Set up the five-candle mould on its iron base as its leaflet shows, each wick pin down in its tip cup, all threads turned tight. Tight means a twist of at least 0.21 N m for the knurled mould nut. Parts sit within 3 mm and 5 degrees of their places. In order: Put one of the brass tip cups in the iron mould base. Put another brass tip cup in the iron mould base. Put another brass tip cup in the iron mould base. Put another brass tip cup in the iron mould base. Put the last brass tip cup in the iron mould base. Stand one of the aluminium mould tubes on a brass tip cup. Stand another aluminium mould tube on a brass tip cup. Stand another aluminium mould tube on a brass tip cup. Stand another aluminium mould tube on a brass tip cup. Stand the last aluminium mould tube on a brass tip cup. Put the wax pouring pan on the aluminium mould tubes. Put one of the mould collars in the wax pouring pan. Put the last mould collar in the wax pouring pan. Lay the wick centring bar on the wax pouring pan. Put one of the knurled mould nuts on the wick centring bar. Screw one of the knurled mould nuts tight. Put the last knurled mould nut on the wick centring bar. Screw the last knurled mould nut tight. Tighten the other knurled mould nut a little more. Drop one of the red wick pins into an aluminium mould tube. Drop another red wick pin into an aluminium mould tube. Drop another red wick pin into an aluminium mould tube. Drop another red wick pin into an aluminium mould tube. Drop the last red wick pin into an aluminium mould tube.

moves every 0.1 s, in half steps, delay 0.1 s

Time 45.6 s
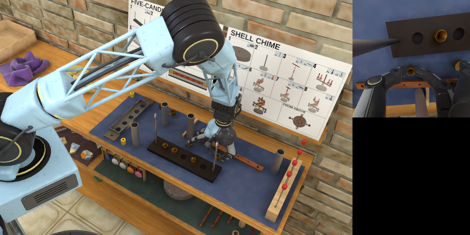C545 R544767467500600500424500565018t500477675i530618663m500519677r470617663e506600411

R498462496498504496500i500492505r500492505
R500444494496506494500i500492505r500492505
R497432488492504494500i500492505r500492505
R497430482490496493500i500492505r500492505e476464503
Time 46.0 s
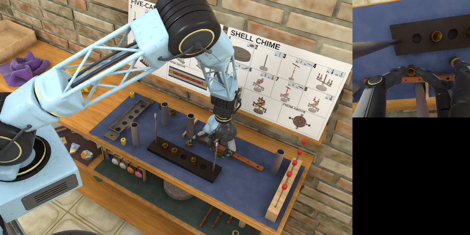C545 R544760467502600499425502567018t500478675i530608670m500519677r470608669e503594412

R491444478492484494500i500492504r500492505e482472495
R483460479496474496500e489482489
R473480483498466498500
R465490490500464500500i500496501r500498501
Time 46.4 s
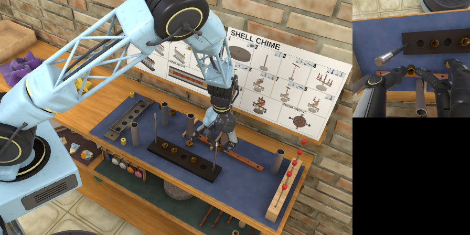C545 R543748463507600494420509559018t500478675i530598675m500519677r470599675e496584410

R460498498500462502500
R456502502500462502500
R454506502500462504500
R452508506502464504500
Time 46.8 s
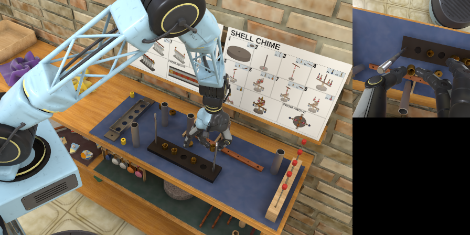C545 R536747462507600496407508535018t500478675i530594676m500519677r470598676e494581407

R452512506502464504500
R450514507502462504500
R450516509500462504500
R450518507500462504500
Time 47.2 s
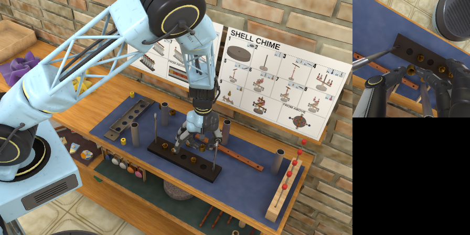C545 R526749463505600499401505509018t500478675i530594676m500519677r470597676e494581406

R452522506500464504500
R452526504502464504500
R456528504502466504500
R460530502500472504500
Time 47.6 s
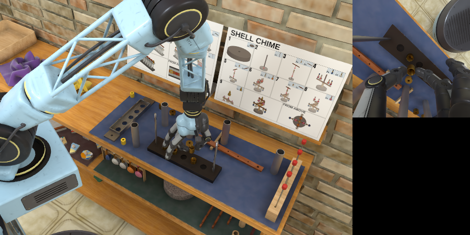C545 R516753464502600500402502482018t500478675i530594676m500519677r470597676e496583406

R472530501500480502500
R482528501500488502500e526540509
R492518500e522534503
R496510498e518528499
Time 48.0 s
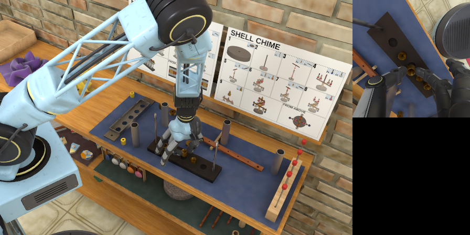C545 R511759465500600500406500467018t500478675i530594676m500519677r470597676e498587409

R498504498500500498500e514522499
hold
hold
hold
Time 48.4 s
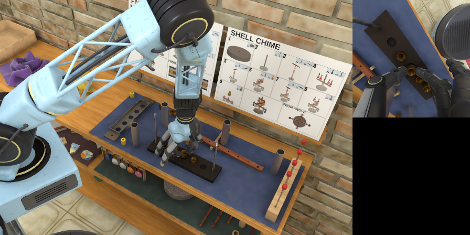C545 R510760465500600500406500466018t500478675i530594676m500519677r470597676e499588409

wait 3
R498502500
R498504500
R498506500
R498508498
R498508498
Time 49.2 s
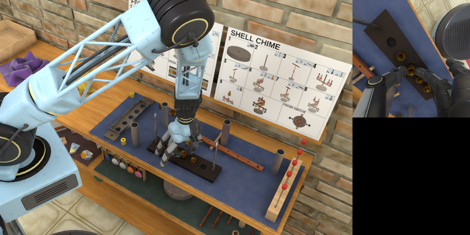C545 R510761465500600500406500466018t500478675i530594676m500519677r470597676e499588409

R498508500
hold
R498504500
R498504500
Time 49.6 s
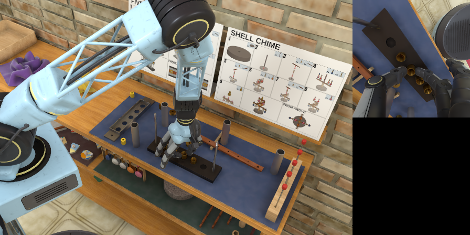C545 R511762465500600500406500467018t500478675i530594676m500519677r470597676e500589410

R500504500
hold
R496502496
R494502496
